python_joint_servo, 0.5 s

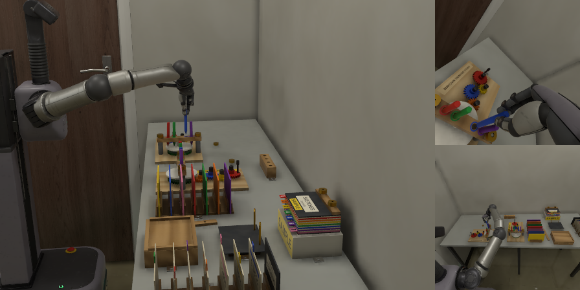R joints 117 34 67 60 142 73 125, 589 -110 175, 0 0 -100, 27 96 -1, 3, tips 12 31 104, 19 46 106, 5 47 106, -9 37 47. Torso joints 600. Base. Camera 465 -2047 655, 12 95 -30, 99 -13 -1
arm.servo_j([2.044, 0.585, 1.162, 1.039, 2.486, 1.268, 2.183])
arm.gripper.move(0.003)
arm.move_thumb(0.012, 0.031, 0.104)
arm.move_index(0.019, 0.046, 0.106)
arm.move_middle(0.005, 0.047, 0.106)
arm.move_ring(-0.009, 0.037, 0.047)
torso.move(0.600)
base.move(0.000, 0.000, 0.000)

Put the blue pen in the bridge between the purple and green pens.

arm.servo_j([1.991, 0.626, 1.144, 1.109, 2.469, 1.186, 2.157])
arm.gripper.move(0.000)
arm.move_thumb(0.012, 0.040, 0.101)
arm.move_index(0.019, 0.042, 0.104)
arm.move_middle(0.005, 0.042, 0.103)
